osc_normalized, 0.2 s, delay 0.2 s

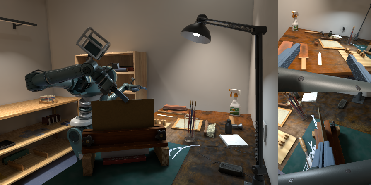R 465 -484 298, 65 29 -70, 40 -92 0, 2. L 294 446 218, 90 -43 -7, -43 -90 1, 110. Base. Camera 755 -1282 454, -27 95 -15, 96 27 -3

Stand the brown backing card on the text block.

[-0.013, 0.004, -0.207, 0.000, -0.017, 0.000, 1.00, 0.000, 0.000, 0.000, 0.000, 0.000, 0.000, -1.00, 0.000, 0.000, 0.000]
